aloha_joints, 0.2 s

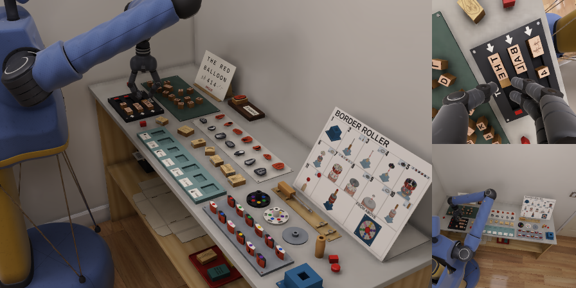R joints 115 7 -105 122 -67 17 40, 513 131 57, -3 -1 -100, -96 27 3, 25, tips 0 -25 177, 15 23 178, -15 23 178. Torso joints 535. Base. Camera 147 -1937 1065, 27 81 -52, 95 -32 0
[2.005, 0.120, -1.832, 2.122, -1.166, 0.290, 0.699, 0.17, 0.000, -0.025, 0.177, 0.015, 0.023, 0.178, -0.015, 0.023, 0.178, 0.535, 0.000, 0.000, 0.000]

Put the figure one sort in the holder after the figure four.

[2.010, 0.132, -1.826, 2.107, -1.174, 0.306, 0.753, 0.14, 0.000, -0.023, 0.177, 0.015, 0.021, 0.178, -0.015, 0.022, 0.178, 0.534, 0.000, 0.000, 0.000]
